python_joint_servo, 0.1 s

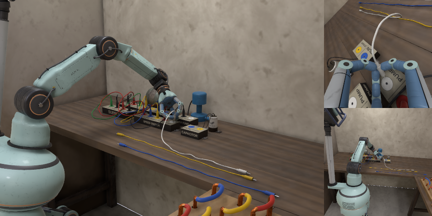R joints 8 43 71 -50 80 -83, 505 -267 63, -33 -73 -60, -25 68 -69, 7, tips 0 -11 130, 11 8 132, -10 0 130. Torso joints 134. Base. Camera -755 -1312 560, 72 64 -26, 67 -75 -1
arm.servo_j([0.137, 0.753, 1.240, -0.867, 1.398, -1.449])
arm.gripper.move(0.007)
arm.move_thumb(0.000, -0.011, 0.130)
arm.move_index(0.011, 0.008, 0.132)
arm.move_middle(-0.010, 0.000, 0.130)
torso.move(0.134)
base.move(0.000, 0.000, 0.000)

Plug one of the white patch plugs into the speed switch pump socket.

arm.servo_j([0.140, 0.754, 1.245, -0.871, 1.391, -1.447])
arm.gripper.move(0.000)
arm.move_thumb(0.000, -0.006, 0.126)
arm.move_index(-0.001, -0.001, 0.123)
arm.move_middle(0.001, 0.000, 0.123)
